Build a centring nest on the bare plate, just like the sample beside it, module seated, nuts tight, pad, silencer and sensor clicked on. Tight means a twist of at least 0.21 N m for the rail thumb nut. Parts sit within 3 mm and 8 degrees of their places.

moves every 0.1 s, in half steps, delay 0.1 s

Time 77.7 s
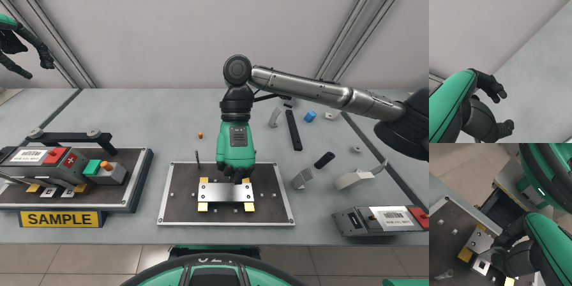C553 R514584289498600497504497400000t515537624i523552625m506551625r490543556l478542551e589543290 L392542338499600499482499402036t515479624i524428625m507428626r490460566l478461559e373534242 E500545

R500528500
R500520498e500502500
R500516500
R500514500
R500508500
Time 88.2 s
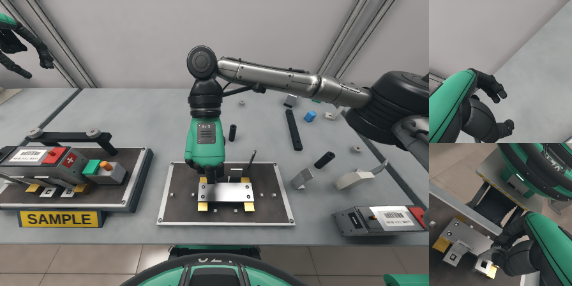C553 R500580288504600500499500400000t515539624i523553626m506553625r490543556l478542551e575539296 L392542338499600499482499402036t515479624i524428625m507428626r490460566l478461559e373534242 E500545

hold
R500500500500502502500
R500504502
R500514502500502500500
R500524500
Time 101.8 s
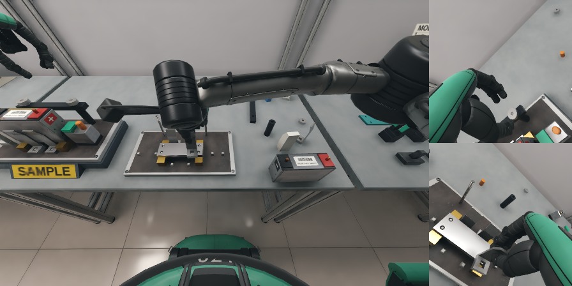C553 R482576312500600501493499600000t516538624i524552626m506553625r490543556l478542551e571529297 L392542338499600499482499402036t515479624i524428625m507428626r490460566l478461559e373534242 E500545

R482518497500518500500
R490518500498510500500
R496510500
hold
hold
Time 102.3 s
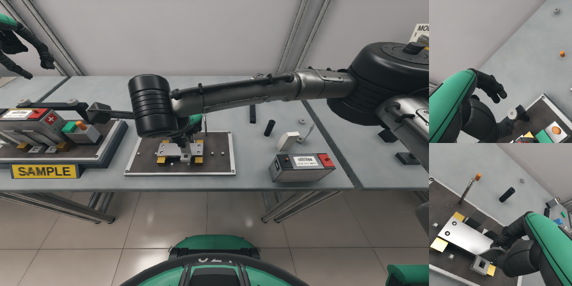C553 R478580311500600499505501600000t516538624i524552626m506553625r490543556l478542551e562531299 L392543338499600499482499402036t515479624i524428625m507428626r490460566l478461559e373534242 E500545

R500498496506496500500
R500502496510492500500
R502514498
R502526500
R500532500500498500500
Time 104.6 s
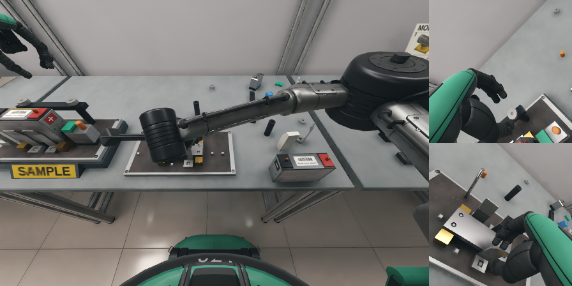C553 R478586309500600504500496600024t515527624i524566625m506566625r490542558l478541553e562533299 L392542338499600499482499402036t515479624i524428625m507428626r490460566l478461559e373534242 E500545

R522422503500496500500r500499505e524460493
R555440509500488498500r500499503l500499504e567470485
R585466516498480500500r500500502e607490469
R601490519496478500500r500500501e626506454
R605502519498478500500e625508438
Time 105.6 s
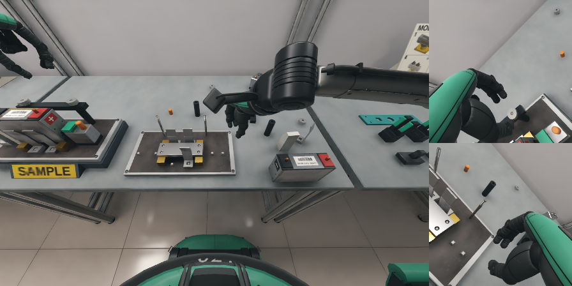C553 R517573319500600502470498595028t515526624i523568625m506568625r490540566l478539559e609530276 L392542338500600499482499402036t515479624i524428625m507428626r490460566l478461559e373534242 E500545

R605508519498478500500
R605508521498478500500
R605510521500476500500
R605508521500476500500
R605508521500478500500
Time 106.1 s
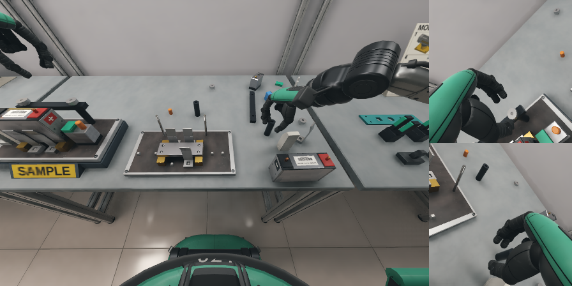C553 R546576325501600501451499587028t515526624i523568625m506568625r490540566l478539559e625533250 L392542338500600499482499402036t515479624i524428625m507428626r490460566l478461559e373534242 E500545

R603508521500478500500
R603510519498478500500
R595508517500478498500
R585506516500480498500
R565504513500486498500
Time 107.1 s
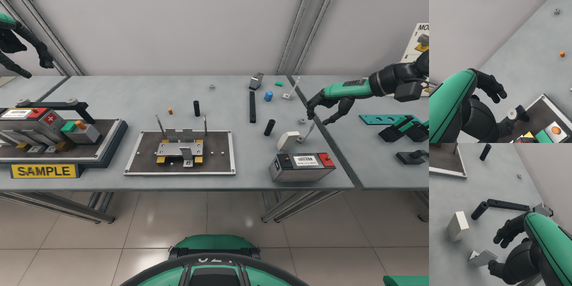C553 R584579334501600500428500569028t515526624i523568626m506568625r490540566l478539559e628533239 L392542338499600499482499402036t515479624i524428625m507428626r490460566l478461559e373534242 E500545

R500520502500500498500
R502540502500500496500
R504550500
R504552498
R504548498
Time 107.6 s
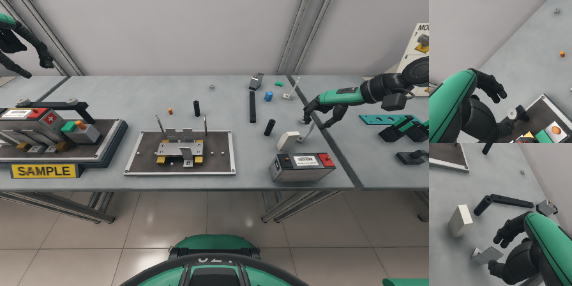C553 R585587334503600500428502569028t515526624i523568625m506568625r490540566l478539559e627534239 L392542338499600499482499402036t515479624i524428625m507428626r490460566l478461559e373534242 E500545

R504540496
R502522498
hold
hold
hold
R498500498502502500500t500504500i500495500m500495500
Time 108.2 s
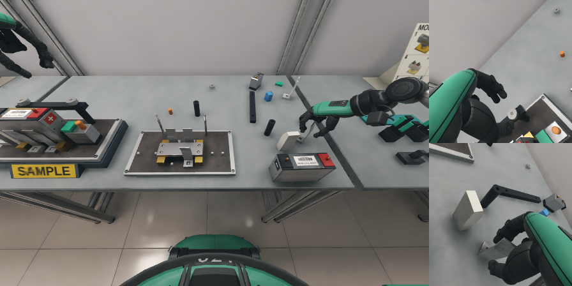C553 R585595334503600500428502569028t515526624i523568626m506568625r490540566l478539559e627535239 L392542338499600499482499402036t515479624i524428625m507428626r490460566l478461559e373534242 E500545

R498500498
Rt500504500i500494500m500495500
Rt500504500i500494500m500495500
Ri500494500m500495500
Rt500503500i500494500m500495500
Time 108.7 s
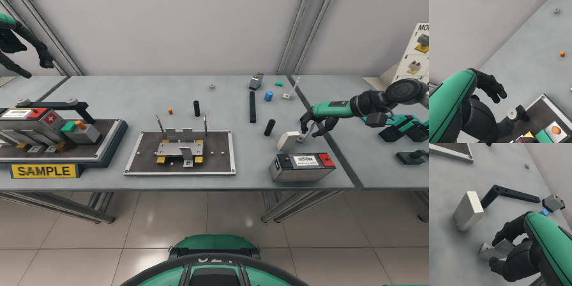C553 R585595334503600501428501570015t515531624i524560626m506561625r490540566l478539559e628535239 L392542338499600499482499402036t515479624i524428625m507428626r490460566l478461559e373534242 E500545

Rt500504500i500494500m500495500
Ri500494500m500495500
Rt500504500i500495499m500495500
Rt500504500i500496499m500495500
Rt500501500m500499500
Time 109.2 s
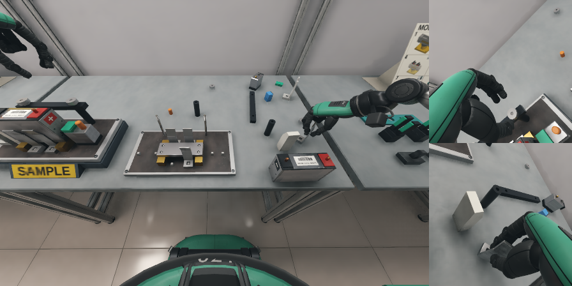C553 R585595334503600501428501570003t515535624i524553626m506554625r490540566l478539559e628535239 L392542338499600499482499402036t515479624i524428625m507428626r490460566l478461559e373534242 E500545

Rt500506498i499496499m500498498r500500499l501500499
Rt501511496i498494498m499496497r500500497l501500497
Rt501514495i498493497m499494497
Ri498493497m499494497r500500497l501500497
Ri498492497m500493497r500500497l501501497
R500490500
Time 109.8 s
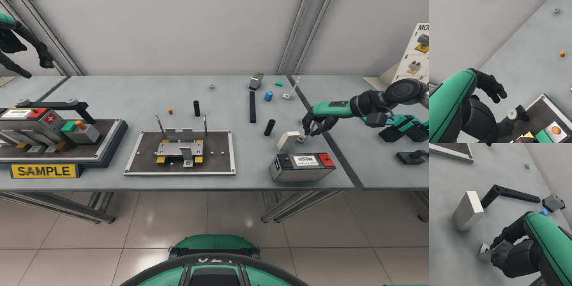C553 R585595334503600501428501570000t515537624i524551625m506553625r490540563l479539556e628535239 L392542338499600499482499402036t515479624i524428625m507428626r490460566l478461559e373534242 E500545

R500472500r500500497l500500498
R500452500t502513495l500500498
R500436498r500501497l500500498
R498426498
R498426500
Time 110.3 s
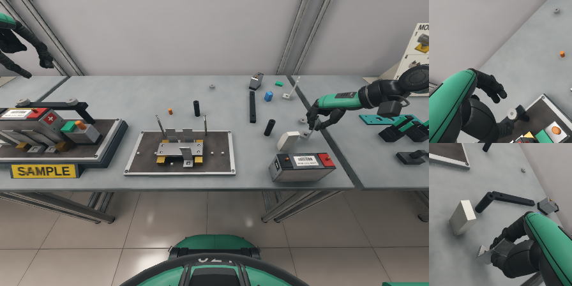C553 R585586334503600501429501570000t515537624i524551626m507552625r490540559l479540553e628534238 L392542338499600499482499402036t515479624i524428625m507428626r490460566l478461559e373534242 E500545

R500434500t502513496r499501499l500501499
R500448500
R500464500
R500482500r500501499l500501499
hold
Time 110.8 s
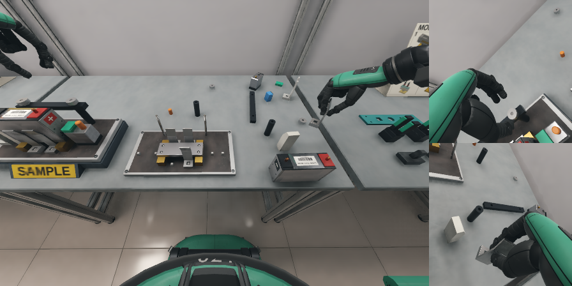C553 R585571334502600501429501570000t515537624i524551626m507552625r490542557l479541551e628532239 L392542338499600499482499402036t515479624i524428625m507428626r490460566l478461559e373534242 E500545

hold
R492480498500494500500
R478462495500488502500
R452464492500474502500
R425478488498460502500
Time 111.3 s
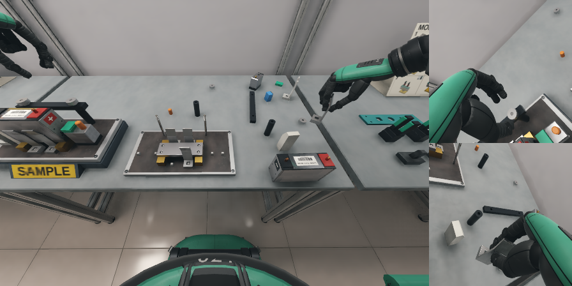C553 R583566333502600501426501567000t515537624i524551626m507552625r490542556l478542551e627532240 L392542338499600499482499402036t515479624i524428625m507428626r490460566l478461559e373534242 E500545

R407490484498452502500
R401494485498446502500
R399496485498444504500
R399496485498444504500e475502567
R399496483498446504500
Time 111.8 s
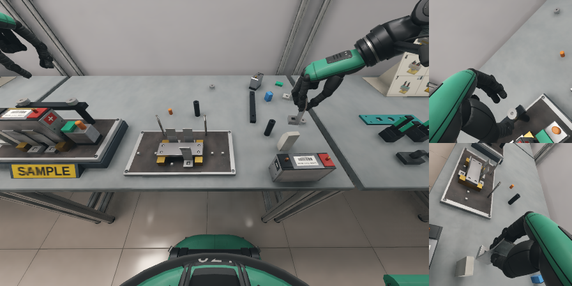C553 R562563329500600500405500533000t515537624i524551626m507552625r490542556l478542551e623534254 L392542338499600499482499402036t515479624i524428625m507428626r490460566l478461559e373534242 E500545

R399496485500446504500
R399496485498446504500
R397496485498444502500
R397496485498446504500e434500579
R399496485498446504500e427498574
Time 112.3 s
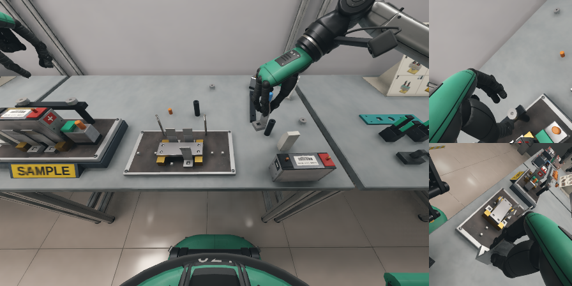C553 R534562323498600498402498481000t515537624i524551626m507552625r490542556l478542551e610535274 L392542338499600499482499402036t515479624i524428625m507428626r490460566l478461559e373534242 E500545

R399496485500446504500e417498572
R399498483500446504500e407500569
R399496485500446504500e397498563
R397496485500446504500e387496556
R397496485500446502500e378492546
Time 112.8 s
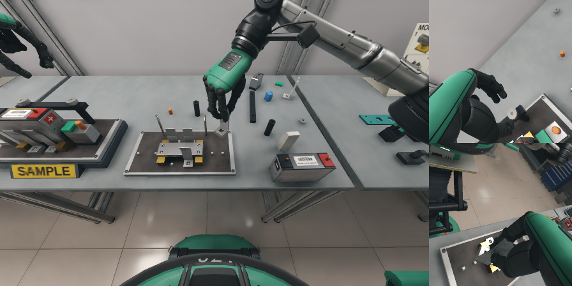C553 R503562317497600495428494431000t515537624i524551626m507552625r490542556l478542551e585535292 L392542338499600499482499402036t515479624i524428625m507428626r490460566l478461559e373534242 E500545

R397496485500446502500t503514495r500501499e370488534
R397496485500446504500e363486523
R399500485500446504500e358474509
R409520484500450502500e370468494
R423538486500460502500e385470486
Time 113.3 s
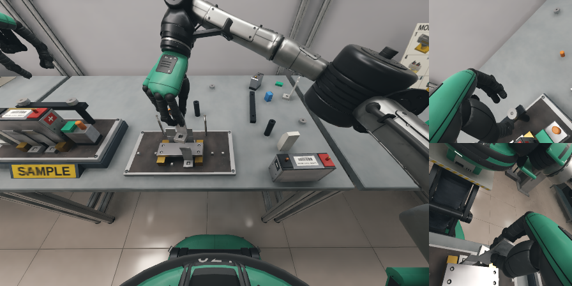C553 R476562312498600492472491404000t516537624i524551626m507552625r490543556l478542551e549531299 L392542338499600499482499402036t515479624i524428625m507428626r490460566l478461559e373534242 E500545

R454558492500476502500e433492485
R484568499502490502500e476514495
R500562502e498524502
R502544502500500502500e502522502
R502522500e504512502
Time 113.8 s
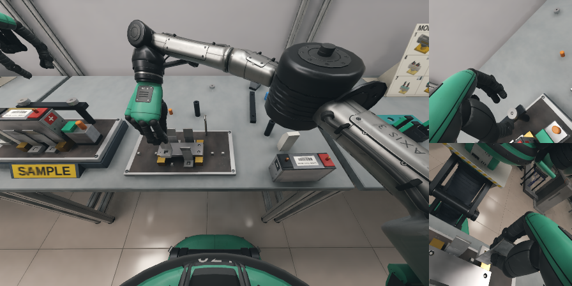C553 R465577310499600491493491401000t516537624i524551626m507552625r490543556l478542551e533530295 L392542338499600499482499402036t515479624i524428625m507428626r490460566l478461559e373534242 E500545

hold
hold
hold
R504500498502500500500
R506504496502498498500
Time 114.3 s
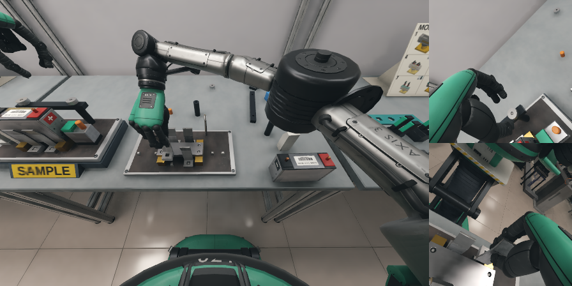C553 R465579309498600491493491401000t516537624i524551626m507552625r490543556l478542551e534532296 L392542338499600499482499402036t515479624i524428625m507428626r490460566l478461559e373534242 E500545

R504514496
R500526496
R500534498
R500534500
R500526502
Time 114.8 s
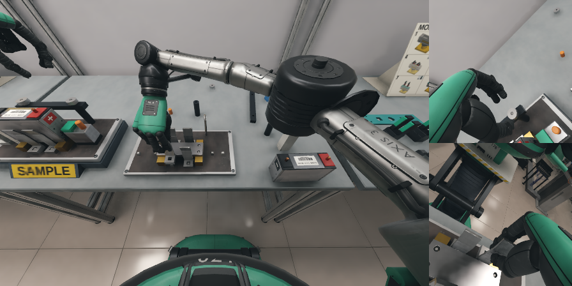C553 R466585309499600492494492401000t516537624i524551626m507552625r490543556l478542551e534534296 L392542338499600499482499402036t515479624i524428625m507428626r490460566l478461559e373534242 E500545

R500520500
R500516500
R502514500
hold
hold
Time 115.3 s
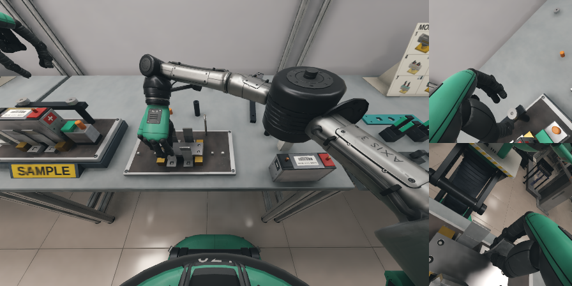C553 R465591309499600492494492401000t516537624i524551626m507552625r490543556l478542551e534538295 L392542338499600499482499402036t515479624i524428625m507428626r490460566l478461559e373534242 E500545

Rt502510497i498494498m499495497
R500500500t501503499i499498499m500498499
Rt500499500i500501500m500501500
R500498500t500499500m500501500
Rt500498500i500502500m500502500
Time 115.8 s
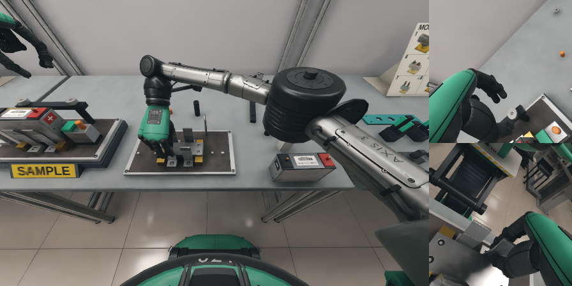C553 R466591309499600492494492401001t516536624i524552626m507553625r490543556l478542551e534538295 L392542338499600499482499402036t515479624i524428625m507428626r490460566l478461559e373534242 E500545

R500496498t500498500i500502500m500502500
R500490494t500495500i500507500m500507500r500499501l500499501
R500484492t500489500i500516500m500513500r500499502l501497503
R502470494t500485500i500519500m500516500r500498506l500499504e508480502
R508454498t500485500i500517500m500516500r500499504l500499503e510470504
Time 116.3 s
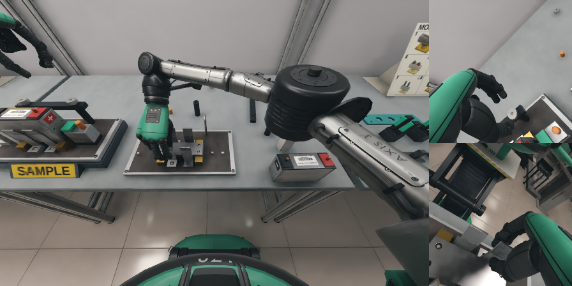C553 R465588308499600492494492401021t515528624i524564626m507564625r490542557l479540552e535537296 L392542338499600499482499402036t515479624i524428625m507428626r490460566l478461559e373534242 E500545

R524438501500498500500t500491500l500500506
R544432504502496500500t500497500r500498503
R570444509502496500500r500498504
R593464512502496500500e586478506
R605488513502496500500r500500502e590490504
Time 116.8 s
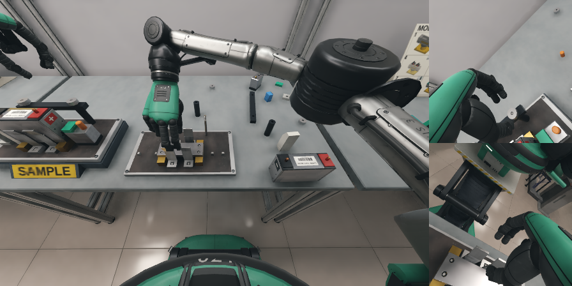C553 R477574310499600494496494400045t515517624i524577626m507577625r490539564l478539559e545529298 L392542338500600499482499402036t515479624i524428625m507428626r490460566l478461559e374534242 E500545

R607502515502496498500r500501501e588498496
R607510515500494498500r500501501e584502490
R607510515500494498500r500501501e577498486
R607512515502496498500
R607510515502496500500e575500476
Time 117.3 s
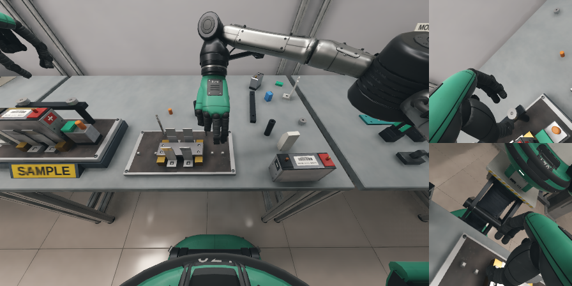C553 R506574316500600496500496400045t515517624i524577626m507577625r490540566l478539559e569528298 L392542338500600499482499402036t515479624i524428625m507428626r490460566l478461559e373534242 E500545

R607512513502494500500e571488473
R605512515502494498500e561476471
R605512515502496498500e557476469
R605510515504496500500e554480467
R605510515504494500500e546478468
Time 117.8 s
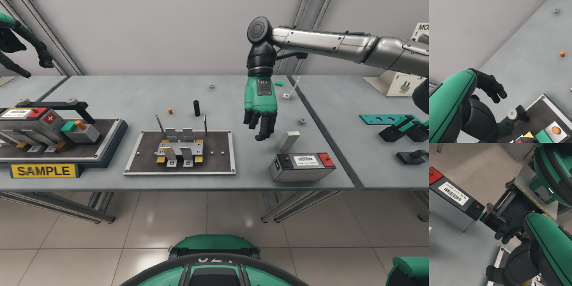C553 R535577321500600499505499400045t515517624i524577626m507577625r490540566l478539559e588524291 L392542338500600499482499402036t515479624i524428625m507428626r490460566l478461559e373533242 E500545

R603508515502494498500e539482470
R595508513502496498500e535492472
R583510510502496500500
R565506511
R546504508502498498500
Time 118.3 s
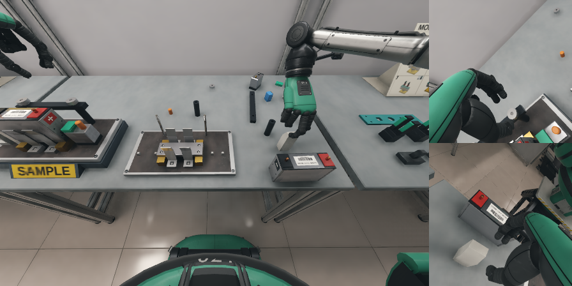C553 R560580326499600501509501400045t515517624i524577626m507577625r490540566l478539559e599521283 L392542338500600499482499402036t515479624i524428625m507428626r490460566l478461559e373534242 E500545

R524502503
hold
hold
hold
R498518500
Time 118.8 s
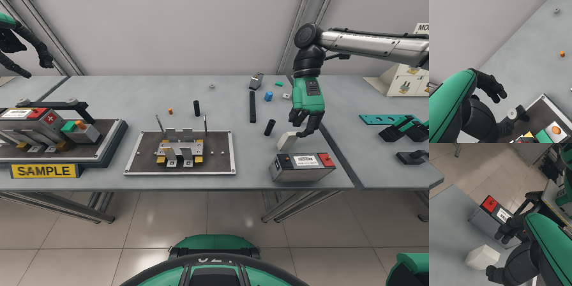C553 R565580327500600502510502401045t515517624i524577626m507577625r490540566l478539559e602522282 L392542338499600499482499402036t515479624i524428625m507428626r490460566l478461559e373534242 E500545

R498538500500498498500
R500548500
R500550500e494516508
R500546500e496512504
R500538500e496510504
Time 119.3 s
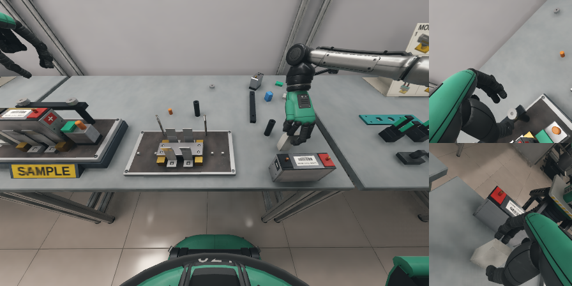C553 R564591327501600501511501401045t515517624i524577626m507577625r490540566l478539559e601526283 L392542338499600499482499402036t515479624i524428625m507428626r490460566l478461559e373534242 E500545

R500522500
hold
hold
hold
R500498498498502502500t500505500i500494499m499495500
hold
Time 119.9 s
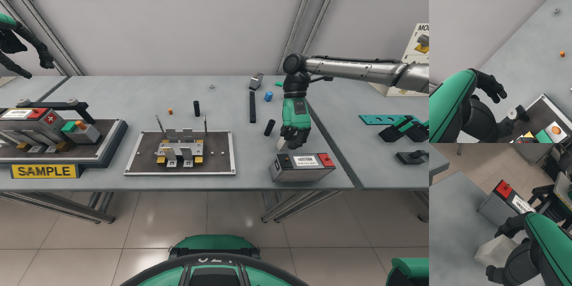C553 R564595327501600502511501401045t515517624i524577626m507577625r490540566l478539559e600527284 L392542338499600499482499402036t515479624i524428625m507428626r490460566l478461559e373534242 E500545

R500498498i500494500m500495500
Rt500504500i500496500m500495500
Ri500496500m500495500
Rt500504500i500495500m500495500
Rt500504500i500496500m500495500
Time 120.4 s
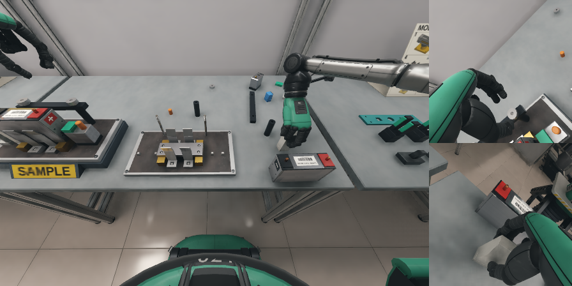C553 R564595327500600501510501401031t515523624i524568625m506569625r490540566l478539559e600528283 L392542338499600499482499402036t515479624i524428625m507428626r490460566l478461559e373534242 E500545

Rt500504500i500495500m500495500
Rt499500500i499499500m500499500
Rt500507498i499497499m500497498r500500499
Rt501515496i499494498m500494497r500500497l501500497
Rt502519495i499492498m500492497
Ri499492498r500500497
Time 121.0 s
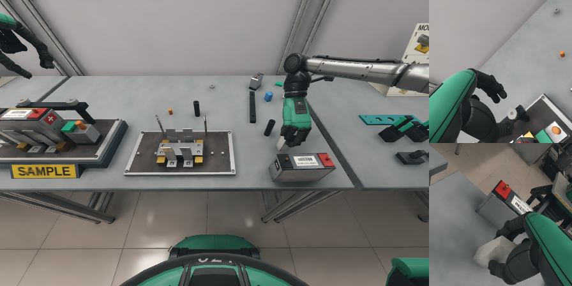C553 R564595327500600501510501401024t515526624i524565625m506565625r490540564l479539558e600528283 L392542338499600499482499402036t515479624i524428625m507428626r490460566l478461559e373534242 E500545

Rt501518495i499491497m499491497r500500497l501500498
Rl500500498
R500498500r500500497l500500498
R500482500t502518495r500500497l500500498
R500464498
R500458498r500501498l500501498
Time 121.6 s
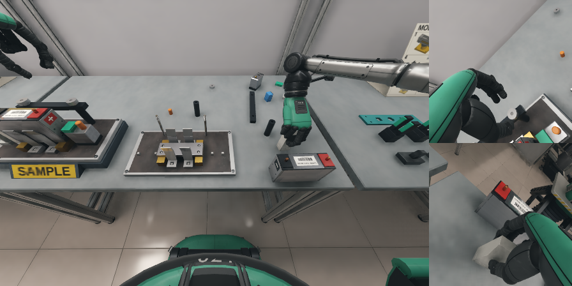C553 R564594327500600501510501401023t515527624i524564625m506565625r491540559l479540554e600527283 L392542338499600499482499402036t515479624i524428625m507428626r490460566l478461559e373534242 E500545

R500462500
R500478500
Rr499501499l500501499
R500498500
hold
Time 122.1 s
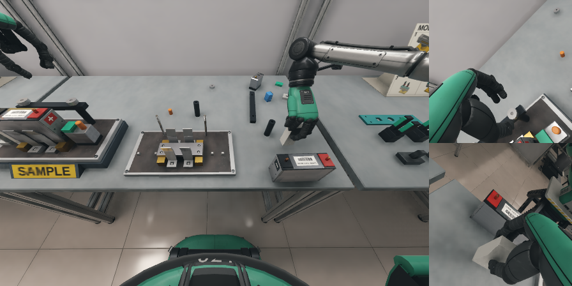C553 R564587327500600501510501401023t515527624i524564625m506565625r490541557l478541552e601525282 L392542338499600499482499402036t515479624i524428625m507428626r490460566l478461559e373534242 E500545

R498494500r500501499
R488480499500504500500
R474466497500512500500
R448460497500522500500e488482507
R424460496500532500500e479480515
R406466497500538500500e479486513
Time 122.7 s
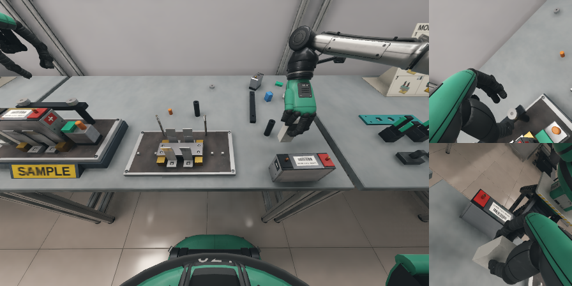C553 R558581326500600501501501400023t515527624i524564625m506564625r490542556l478541551e599522283 L392542338499600499482499402036t515479624i524428625m507428626r490460566l478461559e373534242 E500545

R396472495500542502500e475488517
R392476493500544502500
R392474495500544500500
R394476495500546502500e473486515
R392476493502546502500
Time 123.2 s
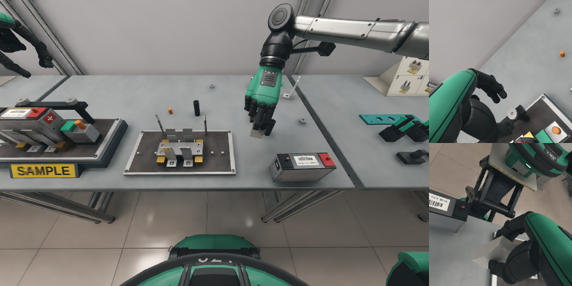C553 R531573324501600501463501407023t515527624i524564625m506564625r490542556l478541551e592519288 L392542338499600499482499402036t515479624i524428625m507428626r490460566l478461559e373534242 E500545

R392476493502546502500
R392476495502544502500e471484511
R394476495500544502500e467480512
R392476495500546502500e463476512
R392478495502546502500e458474510
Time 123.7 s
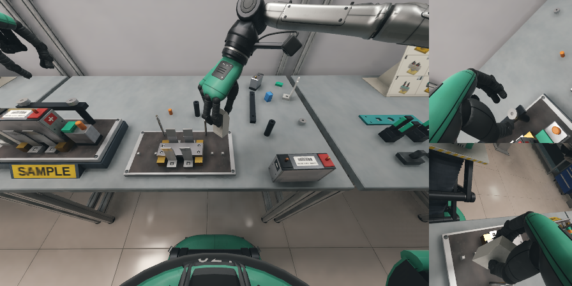C553 R501567321501600502428502430023t515527624i524564625m506564625r490542556l478541551e583515291 L392542338499600499482499402036t515479624i524428625m507428626r490460566l478461559e373534242 E500545

R392476497502544502500e452470508
R392476495502544502500e448464505
R392478495502546502500e440462503
R392482497502546502500e436470503
R394496497502544502500e434482503
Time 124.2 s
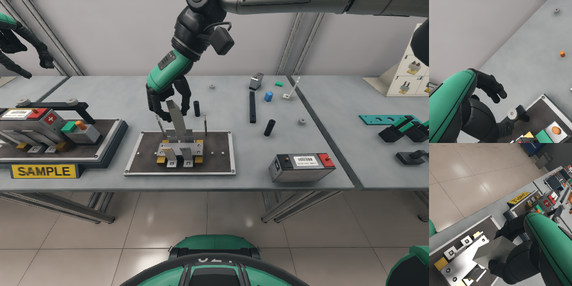C553 R472561318501600502406502465023t515527624i524564625m506564625r490542556l478541551e568506292 L392542338499600499482499402036t515479624i524428625m507428626r490460566l478461559e373534242 E500545

R408524498504540502500
R426554500502532502500
R452572500502522502500
R476576501502512502500e470516507
R492566500e484516507
